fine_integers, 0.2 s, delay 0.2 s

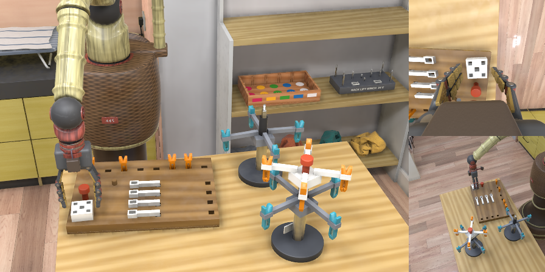R 756 -26 84, 1 0 -100, 10 -100 0, 78. Camera 1973 252 1059, -84 5 -54, 6 100 0
75583,-2552,8403,31374,1544,82,7753

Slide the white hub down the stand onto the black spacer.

75645,-2569,7717,31377,1544,81,7754
